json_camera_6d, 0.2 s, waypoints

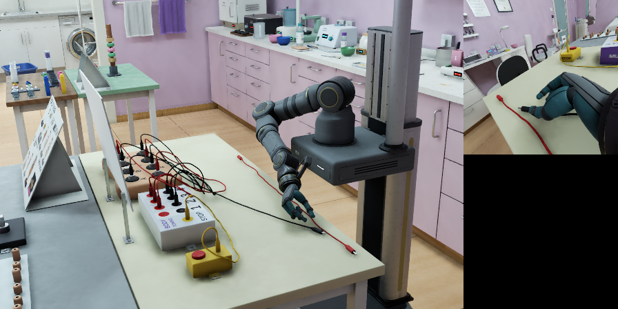R 207 169 1453, 62 65 -45, -73 26 -63, 10, tips 12 24 104, 12 55 105, 6 37 62. Base. Camera 1456, -4 -94 -34
{"arm": {"position": [0.207, 0.169, 1.453], "rotation": [0.299, -0.716, -0.631, -0.729, 0.255, -0.635], "gripper": 0.010, "thumb": [0.012, 0.024, 0.104], "index": [0.012, 0.055, 0.105], "middle": [0.006, 0.037, 0.062]}, "base": [0.000, 0.000, 0.000]}

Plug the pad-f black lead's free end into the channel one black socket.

{"arm": {"position": [0.212, 0.178, 1.453], "rotation": [0.300, -0.715, -0.632, -0.731, 0.254, -0.634], "gripper": 0.010, "thumb": [0.012, 0.023, 0.104], "index": [0.013, 0.056, 0.105], "middle": [0.006, 0.037, 0.062]}, "base": [0.000, 0.000, 0.000]}
